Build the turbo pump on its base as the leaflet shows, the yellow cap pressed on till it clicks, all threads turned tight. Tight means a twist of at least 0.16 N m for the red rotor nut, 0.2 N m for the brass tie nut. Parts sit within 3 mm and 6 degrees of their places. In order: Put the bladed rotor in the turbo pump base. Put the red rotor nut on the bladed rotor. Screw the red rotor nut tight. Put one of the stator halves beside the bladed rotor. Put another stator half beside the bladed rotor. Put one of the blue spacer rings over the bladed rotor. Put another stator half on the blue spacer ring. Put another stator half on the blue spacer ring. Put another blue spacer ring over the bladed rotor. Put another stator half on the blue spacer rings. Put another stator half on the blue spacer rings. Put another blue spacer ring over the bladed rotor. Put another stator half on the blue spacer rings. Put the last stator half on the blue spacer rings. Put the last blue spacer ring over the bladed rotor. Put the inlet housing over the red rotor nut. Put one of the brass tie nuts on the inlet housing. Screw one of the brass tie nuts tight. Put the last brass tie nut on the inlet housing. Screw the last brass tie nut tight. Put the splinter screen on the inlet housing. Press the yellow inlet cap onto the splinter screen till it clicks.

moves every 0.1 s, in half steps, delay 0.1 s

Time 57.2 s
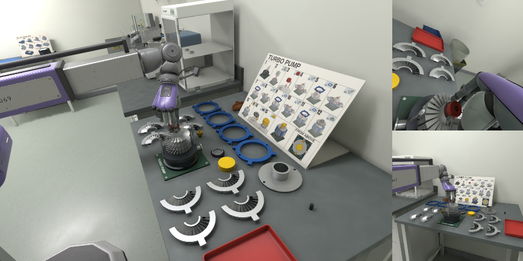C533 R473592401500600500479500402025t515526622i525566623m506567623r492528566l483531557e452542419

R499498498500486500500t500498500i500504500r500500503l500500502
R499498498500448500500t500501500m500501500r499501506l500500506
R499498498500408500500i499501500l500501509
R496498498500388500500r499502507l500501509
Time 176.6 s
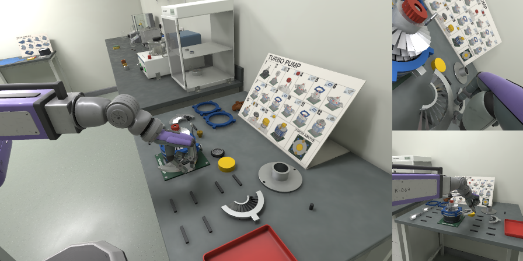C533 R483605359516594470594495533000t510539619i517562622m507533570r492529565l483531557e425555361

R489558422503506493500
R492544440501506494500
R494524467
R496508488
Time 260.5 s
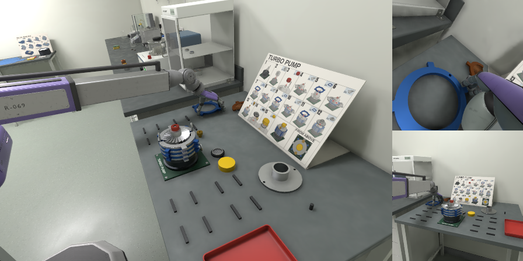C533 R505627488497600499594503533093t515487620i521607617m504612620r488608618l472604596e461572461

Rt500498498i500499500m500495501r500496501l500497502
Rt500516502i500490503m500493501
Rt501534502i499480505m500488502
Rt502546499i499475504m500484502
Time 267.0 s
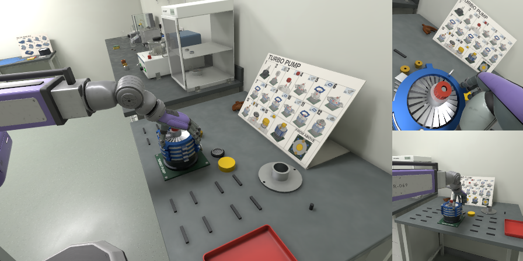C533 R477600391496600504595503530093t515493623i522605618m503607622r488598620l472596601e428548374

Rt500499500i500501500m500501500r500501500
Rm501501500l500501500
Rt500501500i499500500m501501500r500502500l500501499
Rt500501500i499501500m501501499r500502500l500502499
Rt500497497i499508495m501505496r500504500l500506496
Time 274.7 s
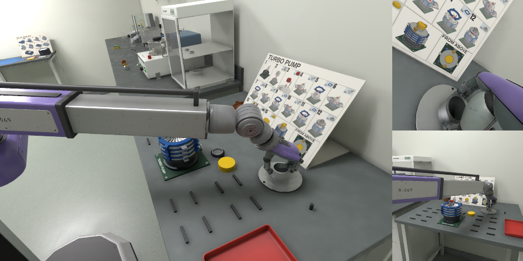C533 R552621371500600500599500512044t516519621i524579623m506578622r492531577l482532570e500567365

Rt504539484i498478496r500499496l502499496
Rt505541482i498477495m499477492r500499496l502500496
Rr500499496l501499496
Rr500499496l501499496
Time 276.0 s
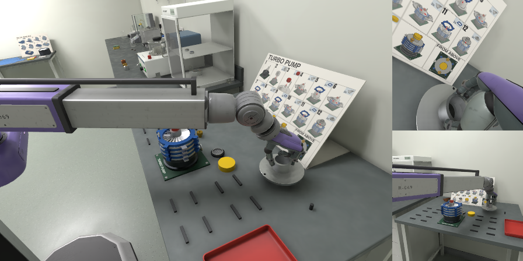C533 R552611371500600500599500512040t516521622i525576623m505576622r492529565l483531557e500560365

hold
hold
hold
B500504500
B499514500
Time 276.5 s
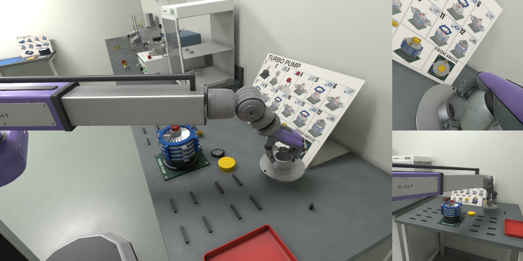C533 R552609371500600500599500512040t516521622i525576623m505576622r492529564l483531557e500557365

R497494502 B498529500
B497543500
B497552501
B497556501
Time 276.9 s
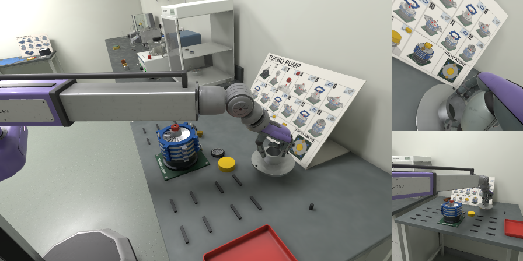C533 R546609380500600500599500512040t516521622i525576623m505576622r492529564l483531557e493557374

B497557500
B497551500
B497542500
B498528500
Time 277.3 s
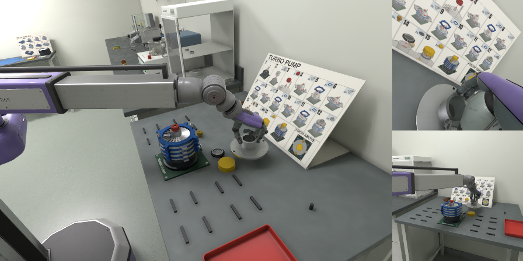C533 R532609399500600500599500512040t516521622i525576623m505576622r492529564l483531557e480557393

Ri496477495l501500500 B499513500
hold
hold
hold
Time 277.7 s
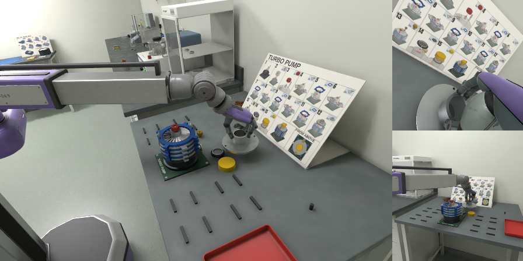C533 R527609405500600500599500512040t516520622i524576623m504575622r492529564l483531557e475557399

hold
R496462501
R493428497
R480396497
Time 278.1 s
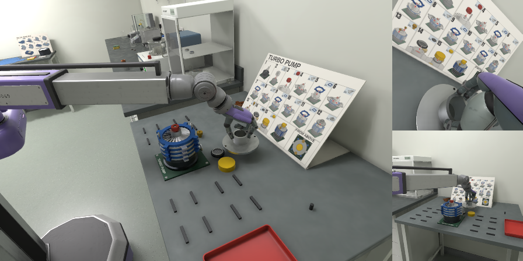C533 R527608405500600500599500512040t516520622i523576623m504575622r492528564l483531556e475556399

R464390494
R434404493t503542480
R407428489
R387448492
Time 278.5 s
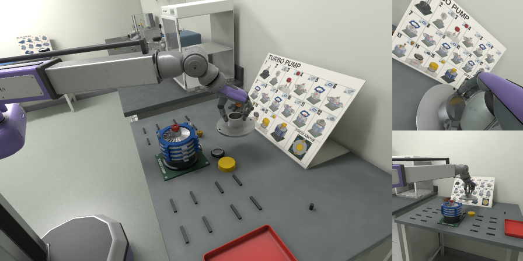C533 R523590404500600500599500512040t516520622i523576623m504575622r492528564l483531556e468539398

R381458493
R377468496
R374472495
R373482496
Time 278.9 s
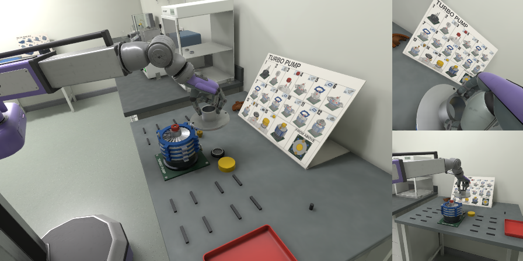C533 R499580402501600500599499512040t515520622i523576623m504575622r492528564l483531556e446532397

R378492497500500503500
R404512499
R436528499
R470524499
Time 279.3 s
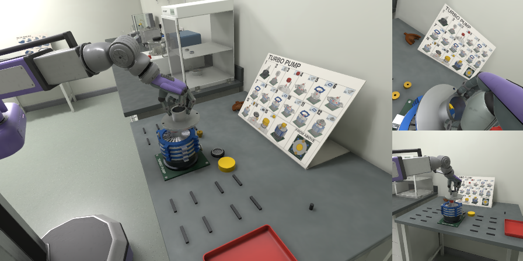C533 R476579402500600500599500512040t515520622i523576623m504575622r492528564l483531556e424531397

R489510498
hold
hold
hold
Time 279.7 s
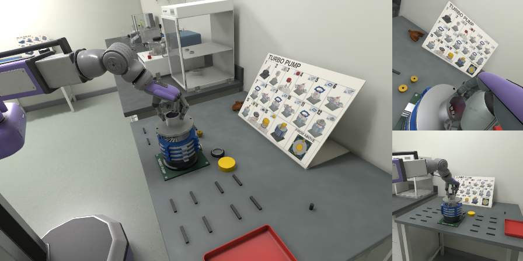C533 R472582401500600500599500512040t515520622i523576623m504575622r492528564l483531556e420534397

R498498501498498501500
R500500503495492503500
R501502504494492502500
R500506503
R498508501500498500500
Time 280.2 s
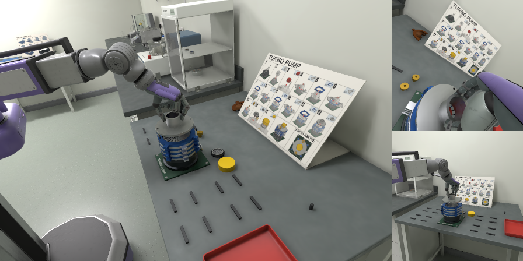C533 R473583402498600497599502515040t515520622i523576623m504575622r492528564l483531556e422534397

R497510500
R497508500
R497508500t503542480m502478493
R500508500
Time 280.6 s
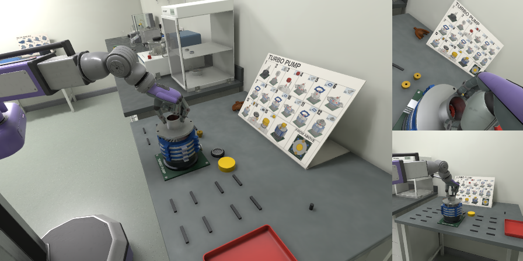C533 R472585402498600497599503516040t515520622i523576623m504575622r492528564l483531556e421536397

R500510500
R498510501
R497510502
R498510501
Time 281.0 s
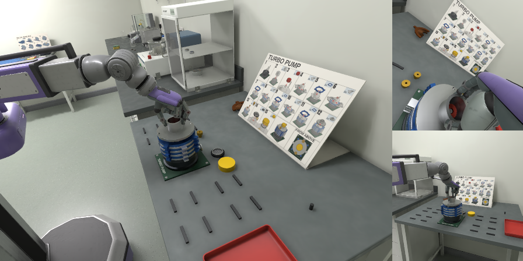C533 R473588402498600497599502516040t515521622i524576623m506576623r492528564l483531556e422538397

R498510501
R498494501
hold
hold
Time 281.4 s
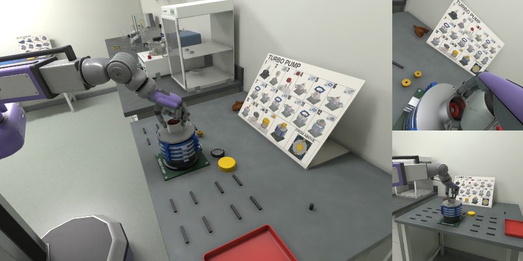C533 R472589402499600497599501516040t515520622i524576623m506576623r492528564l483531556e421539397

hold
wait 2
R500498503500498500500
R501500504500496500500
hold
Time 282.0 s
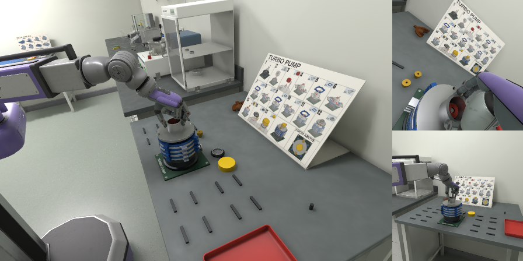C533 R472588402498600497599502516040t515520622i524576623m506576623r492528564l483531556e421539397

R497498502
R496498501
R496498498
hold
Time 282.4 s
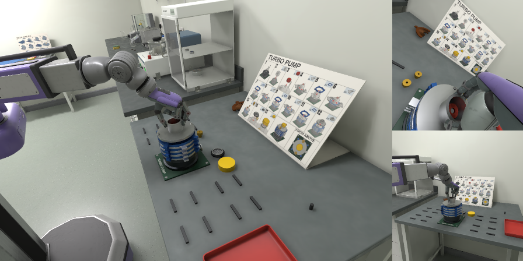C533 R472589402498600497599502517040t515520622i524576623m506576623r492528564l483531556e421539397

R500498500
R501498502
R501498504
hold
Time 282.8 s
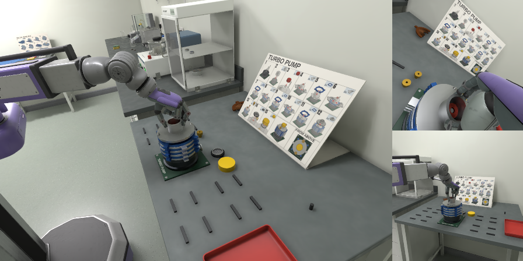C533 R473589402498600497599502517040t515520622i524576623m506576623r492528564l483531556e422539397

R498498501
hold
hold
R498500501
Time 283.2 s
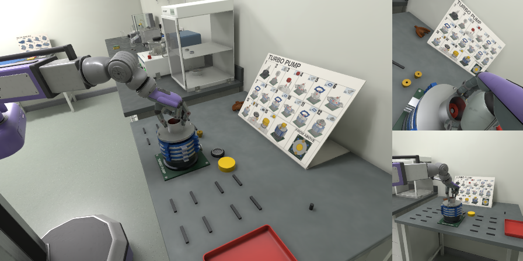C533 R473589402498600497599502517040t515520622i524576623m506576623r492528564l483531556e422539397

R498504501t505542479
R498508501
R498512501
R500496500500500500500
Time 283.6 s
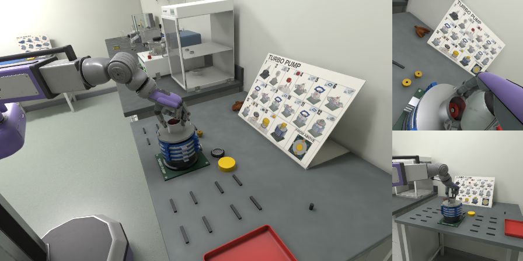C533 R472589402499600497599501517040t515520622i524575623m506576623r492528564l483531556e421539397

hold
R500496503500500503500
R498498501
hold
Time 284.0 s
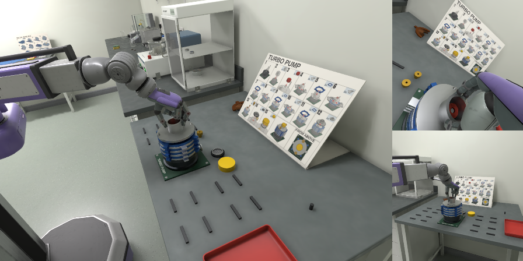C533 R473589402499600497599502517040t516520621i524575623m507576623r492528564l483531556e421539397

hold
R500500503
hold
R497500502
R495500503
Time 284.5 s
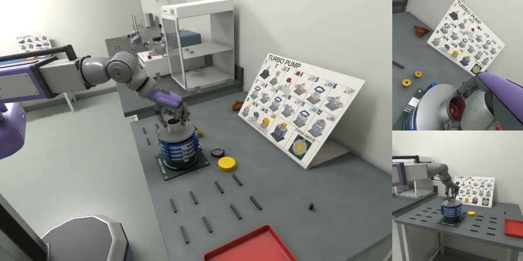C533 R473589402499600497599502517040t516520621i524575623m507576623r492528564l483531556e421539397

R496500501
R496500498500500503500
R498500497
R499500498
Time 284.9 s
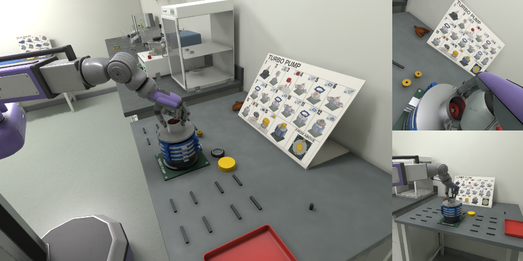C533 R472589402499600497599502516040t516520621i524576623m507576623r492528564l483531556e421539397

R501500502
R501500504
R500500503
R498500501
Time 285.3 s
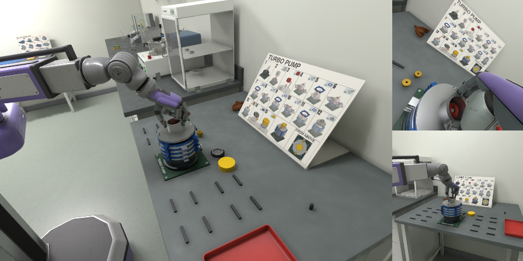C533 R472589402499600497599502516040t516520621i524575623m507576623r492528564l483531556e421539397

R497500500
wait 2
R498500501
R498504501
R498510501
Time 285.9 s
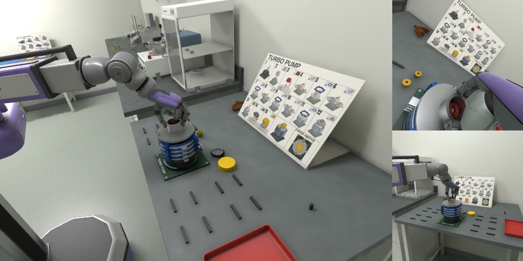C533 R472589402499600497599502516040t516520621i524576623m507576623r492528564l483531556e421539397

R498512501
R500496500500500500500
hold
R500496503500500503500
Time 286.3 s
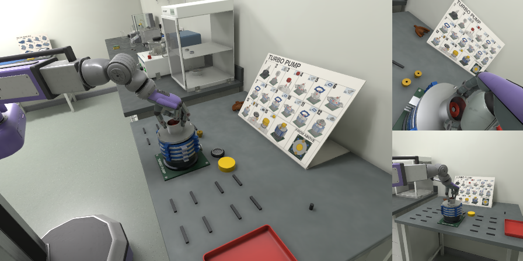C533 R472589402500600497599501516040t516520621i524575623m507576623r492528564l483531556e421540397

R498498501
hold
hold
R498500501
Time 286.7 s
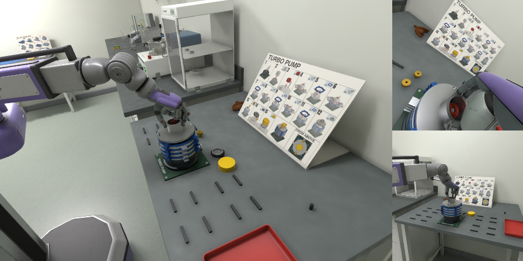C533 R472589402499600497599501516040t516520621i524576623m507576623r492528564l483531556e421540397

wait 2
R497500502500500503500
R496500501
R496500498
R498500497
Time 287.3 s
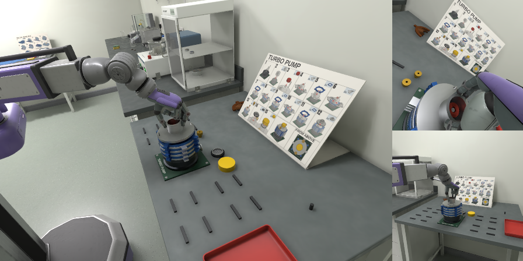C533 R472589402499600497599502516040t515520621i524576623m507576623r492528564l483531556e421540398

R500500497
R501500502
hold
R500500503
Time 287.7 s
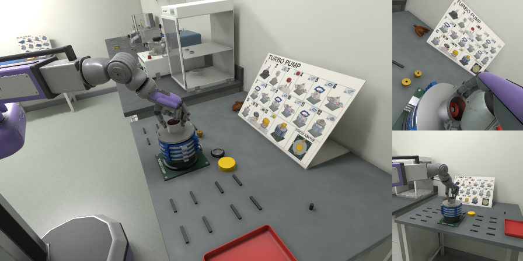C533 R472589402499600497599502516041t515520621i524575623m507576623r492528564l483531556e421540397

R498500501
hold
Rt506542480i497478496m499477491
hold
hold
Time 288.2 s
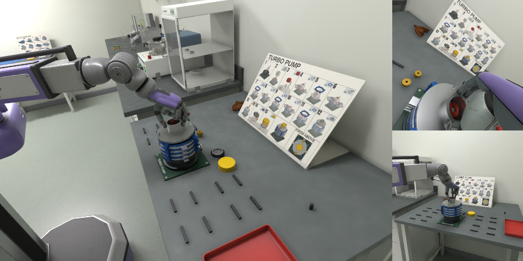C533 R472589402499600497599502516041t516520621i524576623m507576623r492528564l483531556e421540397

R498502501
R498508501
R500510500
R500510500
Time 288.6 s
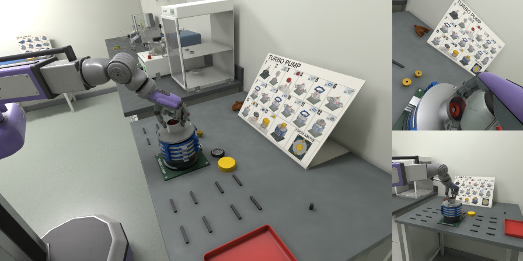C533 R472590402499600497599501516041t516520621i523575623m506575622r492528564l483531556e421540397

R500496500501500502500
hold
hold
hold
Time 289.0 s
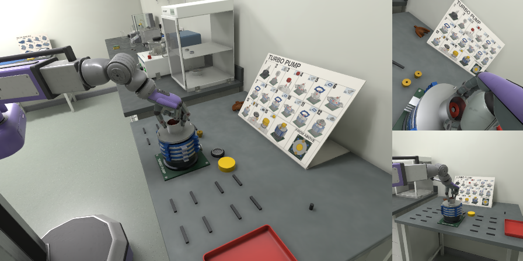C533 R472589402499600497599501516041t516520621i523575623m506575622r492528564l483531556e421540397

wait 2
R500500500500502503500
R501500502
R500500503
R497498502500502500500
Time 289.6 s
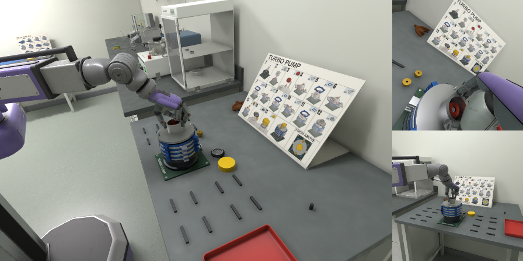C533 R472590402498600497599502516041t516520621i523576623m506575622r492528564l483531556e421540397

R494496499
R495496496
R499496496
hold
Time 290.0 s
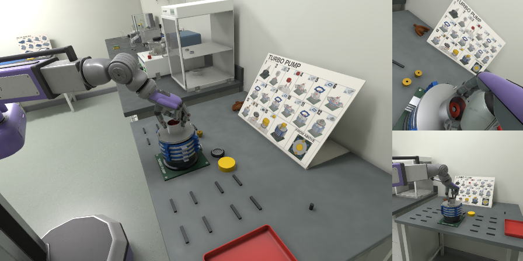C533 R472590402498600497599502515041t516520621i523576623m506576622r492528564l483531556e421540397

R500496500
R500496503
hold
hold
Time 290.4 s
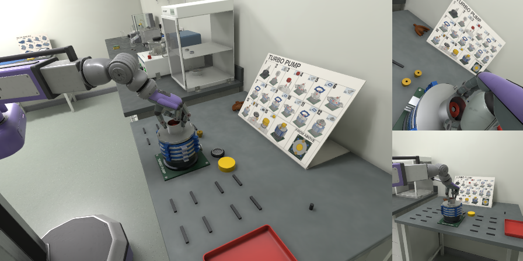C533 R472590402498600497599503515041t516520621i523576623m506576622r492528564l483531556e422540397

R497498500
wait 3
R498498501
R498502501
R497504500
R497502500
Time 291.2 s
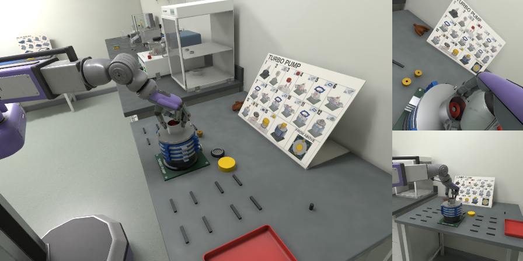C533 R472590402498600497599503515041t516520621i523576623m506576622r492528564l483531556e421540397

hold
hold
R497502500t502523493i499489498m500488497r500500499
Rt501500500i500499500m500499500r500500499
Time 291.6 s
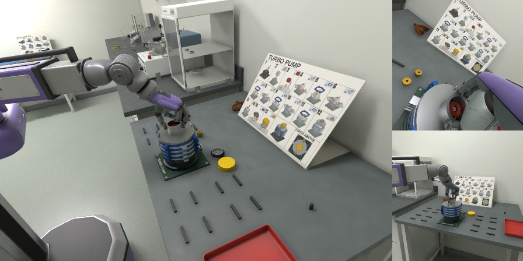C533 R472591402498600497599503515041t516520621i523576623m506576622r492528564l483531556e422541397

R497502500t500499500i500501500m500501500r499500500
Rr499500500
Rt500499500i499500500m500500499r500500499
Ri499500500m500501500r500500499
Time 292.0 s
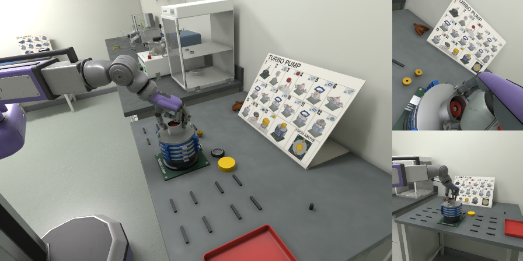C533 R472591402498600497599503515046t516518621i523579623m506579622r492528564l483531556e421541397

Rt500496500i499504500m500504500r500500501l500500501
Rt500492500i500508500m500509500r499501505l500500502
Rt499493500i500509499m500509500r499501505l500500508
Ri501504500m500505501l500499508
R500482500t499499501i500499500m500500501r500502508l499501509
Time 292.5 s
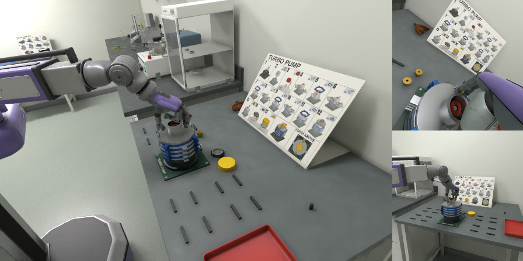C533 R472591402498600497599503515061t516511621i523587623m506587622r492529569l483531561e421541397

R500454500i500497500m500498500r500502507
R500426500t500501500m500497500r500501504l500502505
R500406503t500501500r500501502l500501504
R507420517500508500500t500502500i500497500m500497500r500500501
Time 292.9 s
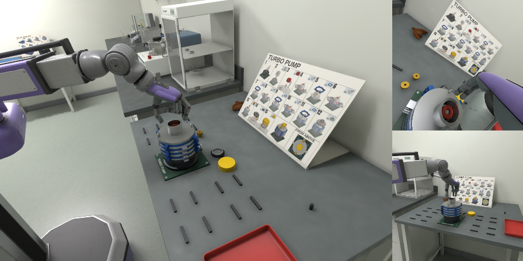C533 R472581402498600497599502515059t515511622i523584623m506585623r492531577l482532568e421535397

R519452538500518500500t500505500i500494500m500495500
R531502559502528499500t500509500i500493500m500492500
R536550565502532499500t500510500i500494500m500490500
R535582568502534499500t500508500i500495500m500495500
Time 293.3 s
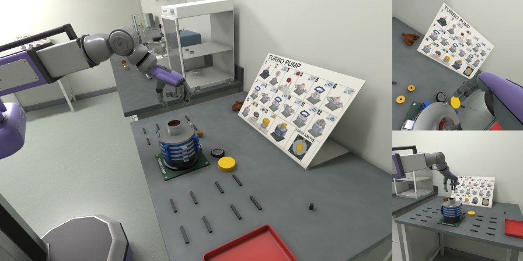C533 R476575410498600498600502502046t515517622i523578623m506579623r492531578l482532570e424527405

R534592566502534499500i500495500m500495500
R534594566500532497500t500496499i500498500
R535594568500532497500t501513496i499489499m500489497r500499497l501500498
R534594566500532497500t500501500i500499500m500499500r499500500l501501500
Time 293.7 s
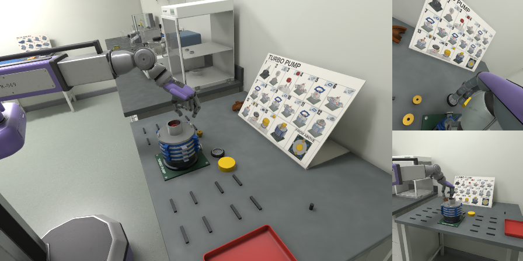C533 R484594423498600499598502479037t515521622i523573623m506572623r492531578l482532570e431541420

R532594563502534499500t501510498i500496500m500496499r500500499l501500500
R526590555502532499500t499495502i501504501m500505502r500500501l500501502
R520576539500526497500m500503501
R512552524499516498500
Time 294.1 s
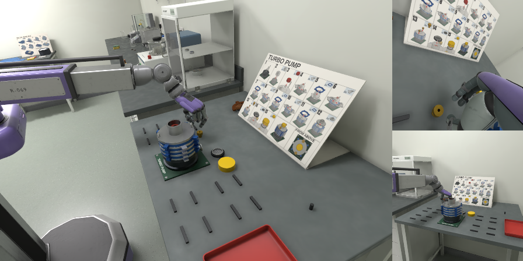C533 R490612435498600500591502458028t515527621i523570623m506570623r492531578l482532570e439557436

R504524509500508500500t500498500
hold
hold
hold
hold
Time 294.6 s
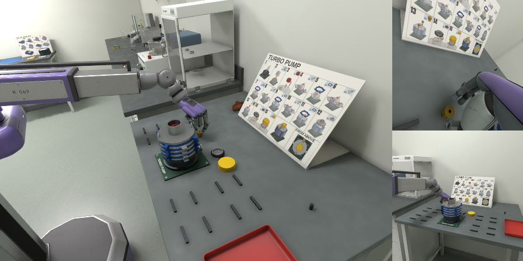C533 R491617437499600500588501453033t515523622i524572623m506572623r492531578l482533571e441563440

hold
hold
R499498498
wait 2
R499512498
R498524497500500497500t500502501i500498500m500498500
R498532497t500503499i500496499m500498499l501500500
R499526498t501509498i500493499m500495499r500499497l501499498
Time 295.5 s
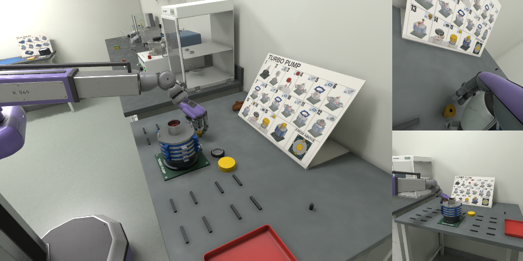C533 R491619437499600500588501453033t515523622i524572623m506572623r492531578l482533571e441565440

R500518500t500501500i500499500m500499500r500500499l501500500
Rl500500501
Ri500503500r500501501
Rt500500501i500498500m500499500
